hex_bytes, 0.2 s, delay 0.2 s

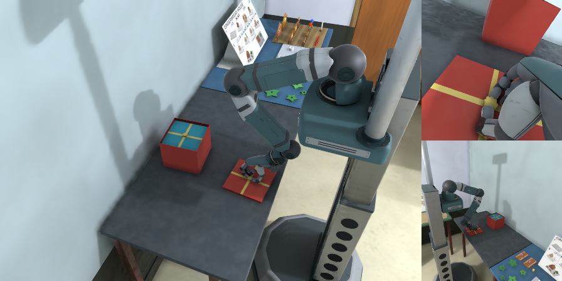R 112 1203 951, -25 93 -27, -79 -4 61, 7, tips 19 30 106, 18 61 108, 6 43 72. Base. Camera 1213, -3 71 70, 100 4 0

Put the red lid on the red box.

8037FA7E1840770763FFF8008008008027F07FE8008007EA800800800
